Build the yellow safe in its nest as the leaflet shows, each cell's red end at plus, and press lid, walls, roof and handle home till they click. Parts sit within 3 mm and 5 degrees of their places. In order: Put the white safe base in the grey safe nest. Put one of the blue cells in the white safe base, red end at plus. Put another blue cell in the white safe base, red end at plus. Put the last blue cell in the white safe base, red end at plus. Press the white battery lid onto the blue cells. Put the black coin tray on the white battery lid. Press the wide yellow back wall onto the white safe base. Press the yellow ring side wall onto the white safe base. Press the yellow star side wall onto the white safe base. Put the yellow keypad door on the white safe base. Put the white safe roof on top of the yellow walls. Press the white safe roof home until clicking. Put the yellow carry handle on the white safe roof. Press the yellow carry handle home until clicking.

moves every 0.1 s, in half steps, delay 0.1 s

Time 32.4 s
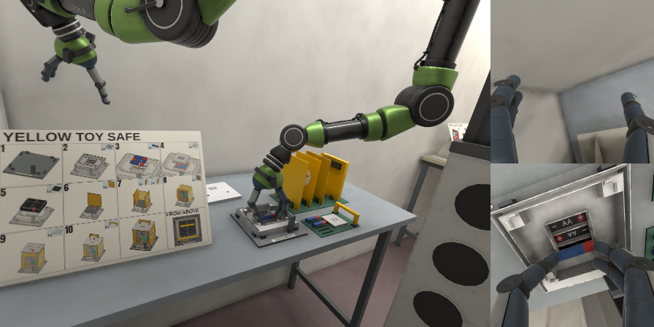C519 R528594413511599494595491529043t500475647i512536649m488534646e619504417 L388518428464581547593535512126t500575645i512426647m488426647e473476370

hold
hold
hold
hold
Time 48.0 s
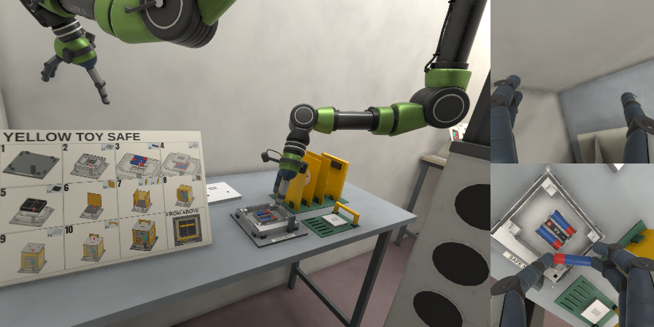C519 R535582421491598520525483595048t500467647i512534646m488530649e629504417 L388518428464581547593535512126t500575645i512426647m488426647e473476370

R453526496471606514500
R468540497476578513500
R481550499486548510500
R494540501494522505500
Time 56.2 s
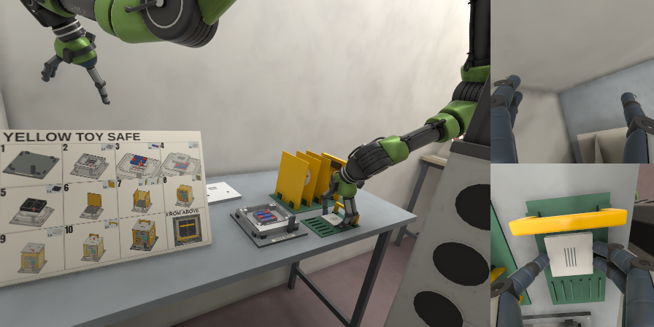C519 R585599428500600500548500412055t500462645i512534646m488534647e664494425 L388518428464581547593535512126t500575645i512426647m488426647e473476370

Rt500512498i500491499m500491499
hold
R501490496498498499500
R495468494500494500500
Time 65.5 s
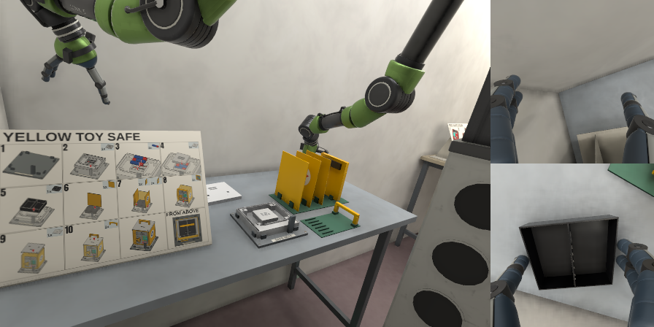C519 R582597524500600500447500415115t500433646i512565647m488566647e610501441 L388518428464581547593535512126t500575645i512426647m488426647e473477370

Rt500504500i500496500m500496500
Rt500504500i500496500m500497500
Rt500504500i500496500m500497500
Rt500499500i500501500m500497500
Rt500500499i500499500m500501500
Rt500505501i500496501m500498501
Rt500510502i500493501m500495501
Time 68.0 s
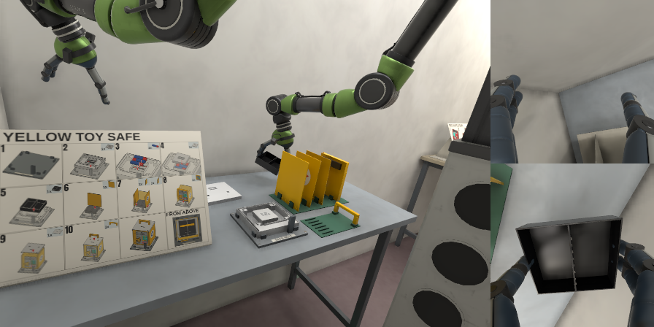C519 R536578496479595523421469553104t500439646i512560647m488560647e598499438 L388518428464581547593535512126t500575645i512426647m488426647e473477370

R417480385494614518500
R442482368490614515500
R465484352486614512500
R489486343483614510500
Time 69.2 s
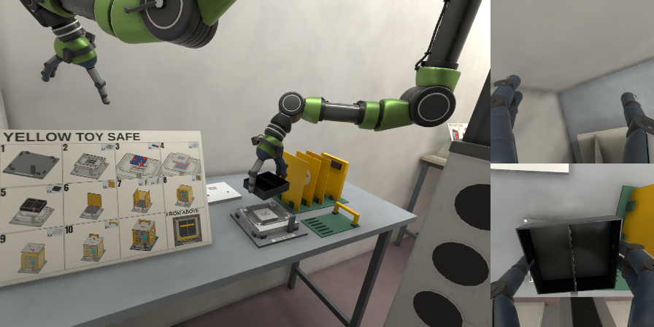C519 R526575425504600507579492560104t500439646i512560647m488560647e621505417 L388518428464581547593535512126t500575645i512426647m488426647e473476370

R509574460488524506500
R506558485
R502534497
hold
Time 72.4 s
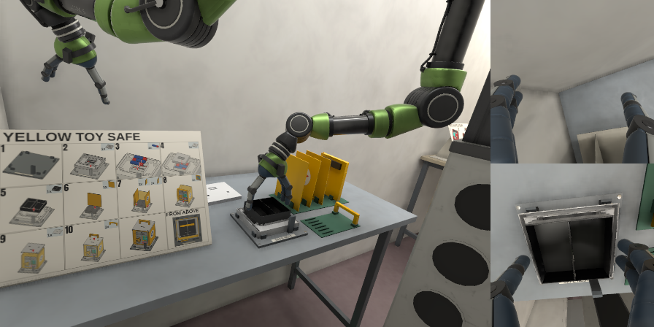C519 R528585418501600500588499548116t500434646i512566646m488566647e625504417 L388518428464581547593535512126t500575645i512426647m488426647e473476370

hold
hold
R505478513501498498500t500508500i500491500m500492500
R506450529502496494500t500512500i500488500m500489500
R510412551504492491500t500511500i500488500m500489500
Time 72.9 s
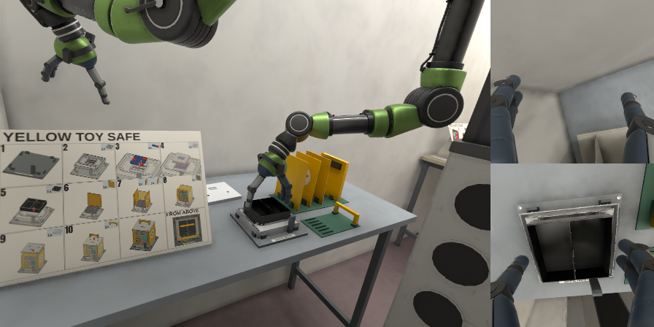C519 R528585418502600500587498548115t500434646i512565647m488565647e625504417 L388518428464581547593535512126t500575645i512426647m488426647e473476370

R515386569505490486500t500511500i500488500m500489500
R523370585506490485500t500511500i500488500m500489500
R533366595508492486500t500511500i500488500m500489500
R552380606508498486500t500511500i500488500m500489500
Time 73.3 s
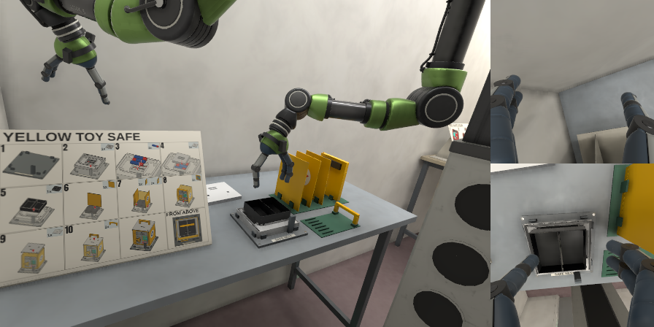C519 R530568428507600503585492553085t500448646i512550647m488551647e625504417 L388518428464581547593535512126t500575645i512426647m488426647e473476370

R570398611508502489500t500511500i500488500m500489500
R585430615506508492500t500511500i500488500m500488500
R590462608506510495500t500512500i500488500m500488500
R574500582505510496500t500512500i500488500m500488500
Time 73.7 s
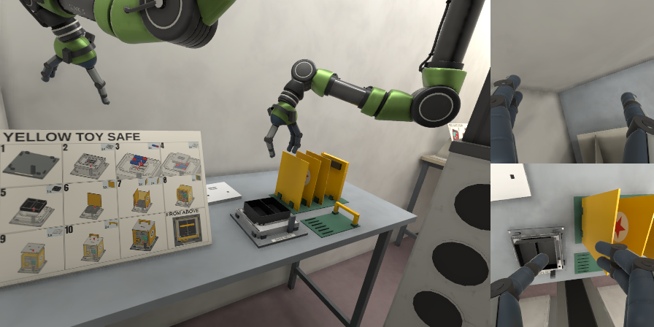C519 R539550446513599507584486552059t500461646i512536647m488538647e625504416 L388518428464581547593535512126t500575645i512426647m488426647e473476370

R547524551t500513500i500488500m500488500
R525530523t500512500i500490500m500488500
Rt500504499i500497500m500496499
R503506502503500500500t500503500i500497500m500497500
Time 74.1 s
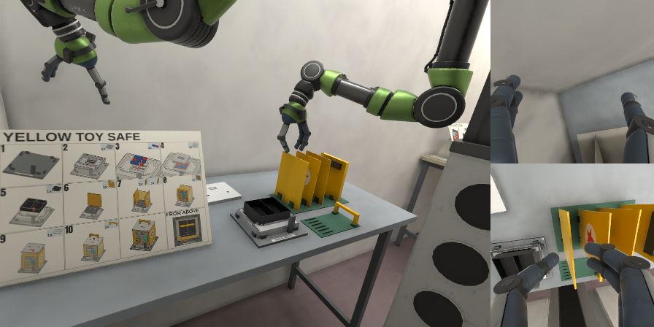C519 R549552457515599508586484548031t500476646i512523647m488525647e627504414 L388518428464581547593535512126t500575645i512426647m488426647e473476370

Rt500503499m500498499
Rt500507498i500495499m500495499
Rt500501500i500499500m500499500
R503508500t500508497i500493498m500494498
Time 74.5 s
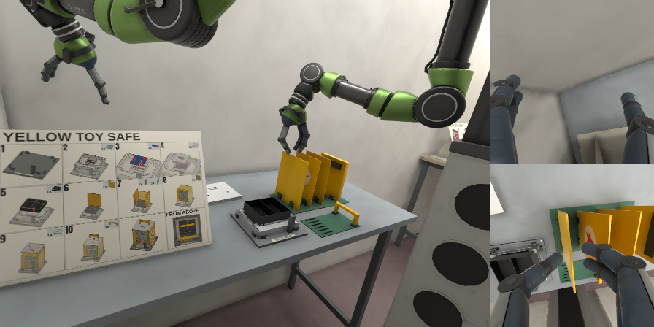C519 R549553458515598509586483548021t500482644i512519646m488520646e627504414 L388518428464581547593535512126t500575645i512426647m488426647e473476370

R503522500t500502501i500496500m500496500
R503534500t500503501m500496501
R502538501t500501502i500497501
R502532501t500503501i500497501m500497501
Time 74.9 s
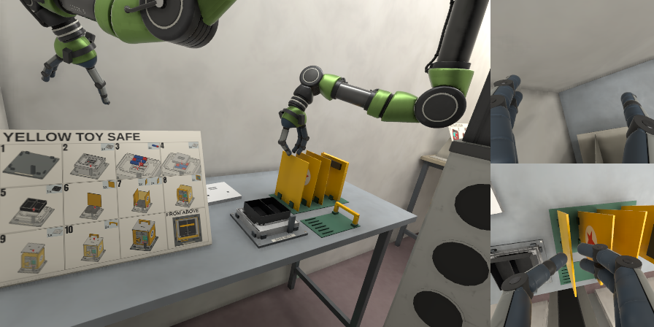C519 R549556458515598509586483548014t500485645i512515646m488516646e627504414 L388518428464581547593535512126t500575645i512426647m488426647e473476370

Rt500505500i500496500m500495500
Rt500505500i500495500m500494500
Rt500505500i500495500m500494500
Rt500505500i500495500m500494500
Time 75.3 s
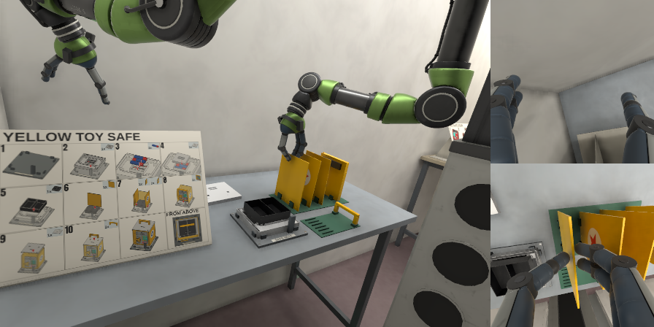C519 R548560458515598509586483548004t500490646i512510647m488511647e628504414 L388518428464581547593535512126t500575645i512426647m488426647e473476370

Rt500505500i500495500m500494500
Rt500508496i500494497m500494497
Rt500519489i500484492m500485492
Rt500529479i500476486m500476486
Rt500530478i500475485m500475485
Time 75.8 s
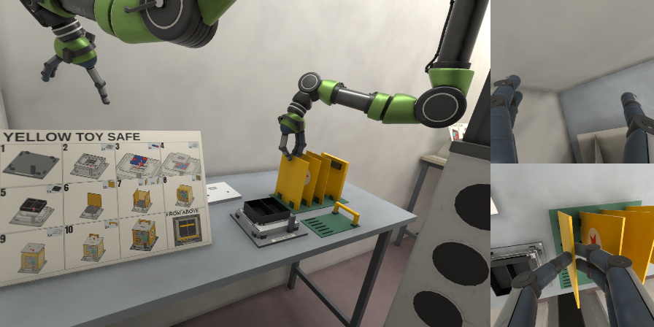C519 R549560458515598509586483548000t500493645i512508646m488508647e628504414 L388518428464581547593535512126t500575645i512426647m488426647e473476370

Rt500529480i500474485m500475485
hold
hold
Rt500528481
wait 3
R503474500500502500500
R503448500500500500500
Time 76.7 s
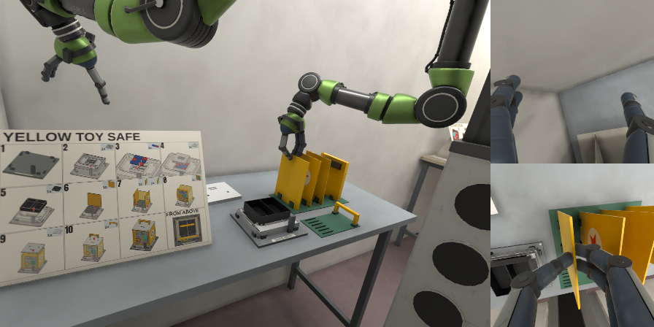C519 R549560458515598509586483548000t500494644i512507646m488507646e628504414 L388518428464581547593535512126t500575645i512426647m488426647e473476370

R500422497502488501500
R496416492505470503500
R489428485511436508500
R483448476519406511500
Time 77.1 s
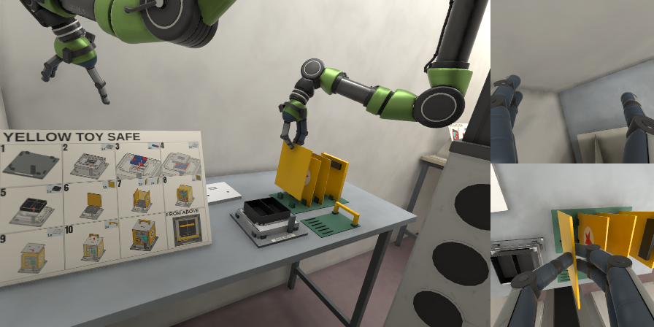C519 R548548457513598512581483555000t500494644i512507646m488507646e627504414 L388518428464581547593535512126t500575645i512426647m488426647e473476370

R478470472525384513500
R475484470528376512500
R474492471531374512500
R474496471532374513500
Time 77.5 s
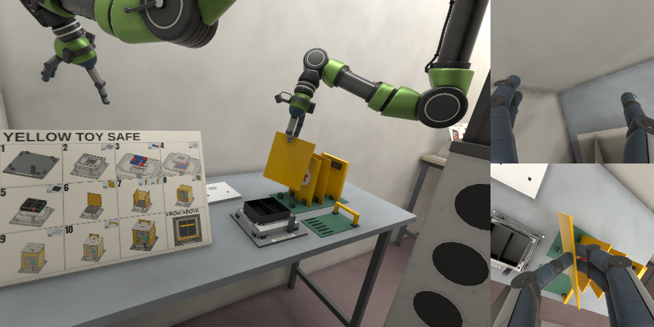C519 R543542453489595530525474593000t500494644i512507646m488507646e628504414 L388518428464581547593535512126t500575645i512426647m488426647e473476370

R475500473535374513500
R477500474539374511500
R479500475542374510500
R479498478543374506500
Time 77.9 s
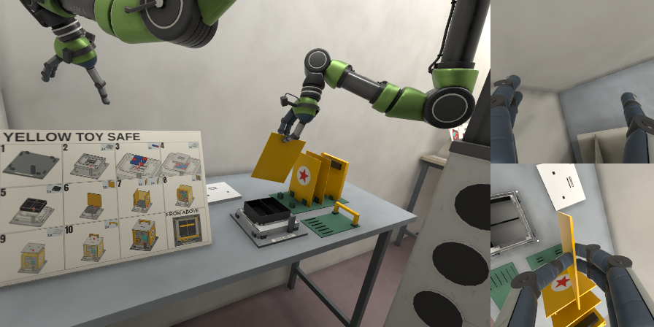C519 R538542449463587532469456584000t500494644i512507646m488507646e631504413 L388518428464581547593535512126t500575645i512426647m488426647e473476370

R479496478543374501500
R479496478544376497500
R479492478542376493500
R481490479543376489500
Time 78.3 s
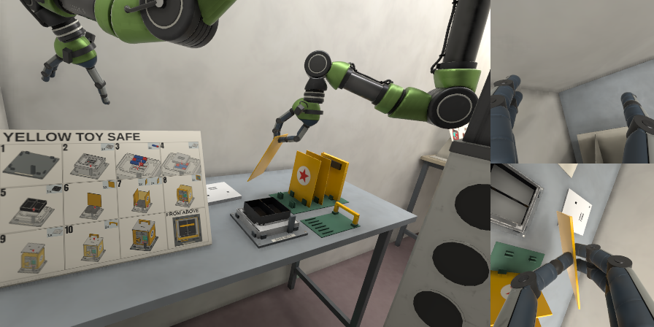C519 R534542445443581518425441531000t500494644i512507646m488507646e632504414 L388518428464581547593535512126t500575645i512426647m488426647e473476370

R481486479540374482500t500528482m500474485
R479486478538374478500
R480484476534374473500
R480486476531374470500
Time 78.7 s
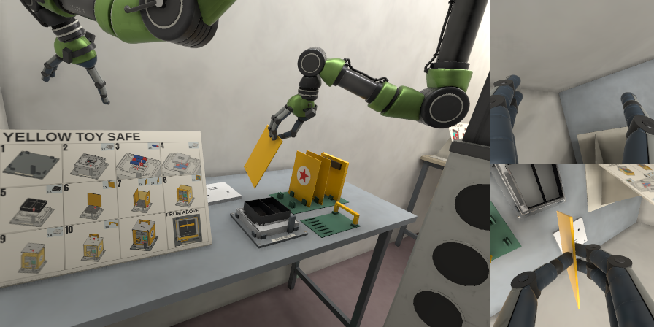C519 R529540441449586492426452452000t500494644i512507646m488507646e626504416 L388518428464581547593535512126t500575645i512426647m488426647e473476370

R480488476529374469500
R481494474526374470500
R481502474525374471500
R481512474522374472500
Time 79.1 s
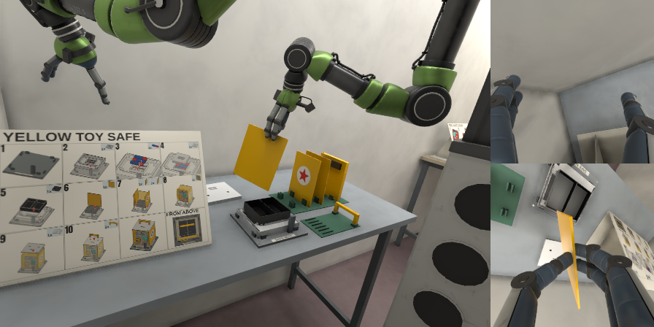C519 R526539437473594480466471411000t500494644i512507646m488507646e619504418 L388518428464581547593535512126t500575645i512426647m488426647e473476370

R483528476519374474500
R487542476513380478500
R496554485507406483500
R505558493500438490500
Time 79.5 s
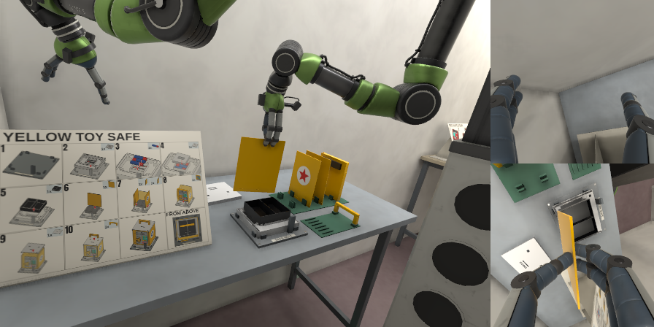C519 R524544433503598481530481407000t500494644i512507646m488507646e612504418 L388518428464581547593535512126t500575645i512426647m488426647e473477370

R507544500498468496500t500527482i500473484
hold
hold
R506500499
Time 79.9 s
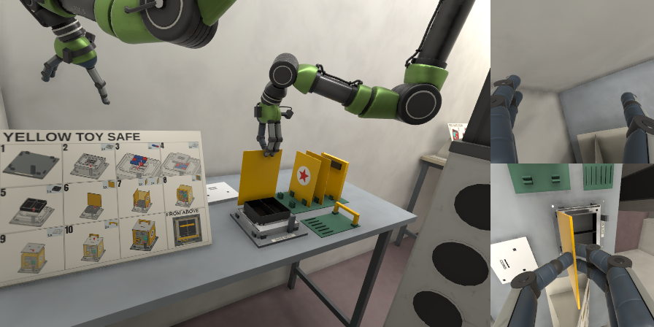C519 R524551433510598482548479415000t500494644i512507646m488507646e613504418 L388518428464581547593535512126t500575645i512426647m488426647e473477370

hold
hold
R503500500
R503504500
R503508500
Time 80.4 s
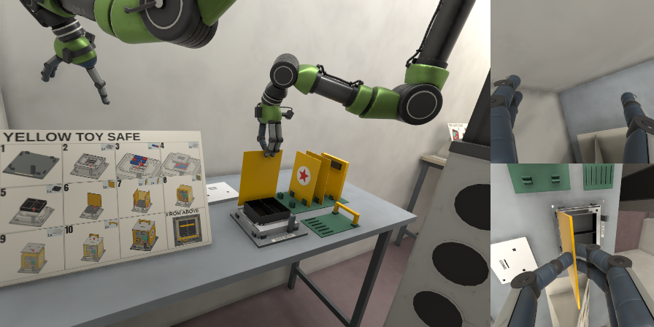C519 R524551433510598482548479415000t500494644i512507646m488507646e613504418 L388518428464581547593535512126t500575645i512426647m488426647e473477370

R503510500
R503512500
R503512500
R503512500
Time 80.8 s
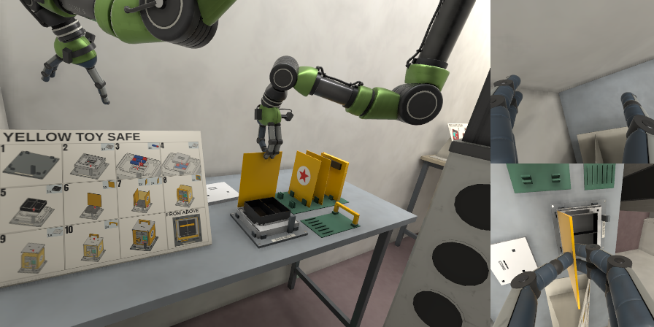C519 R524553433510598482548479415000t500494644i512507646m488507646e613504418 L388518428464581547593535512126t500575645i512426647m488426647e473477370

R503512500
R503512500
R504512498
R504512498
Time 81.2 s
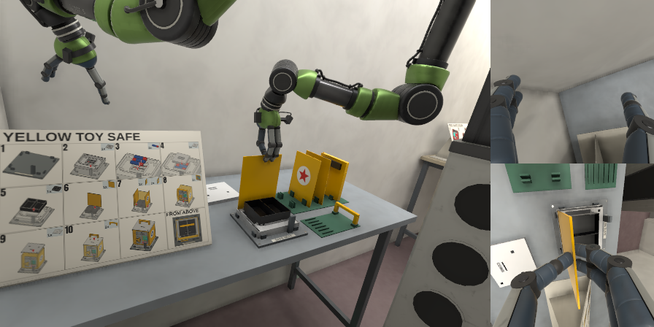C519 R524555433510598482548479415000t500494644i512507646m488507646e613504418 L388518428464581547593535512126t500575645i512426647m488426647e473477370

R504512498t500527483
R503510500
R503510500
R502508501
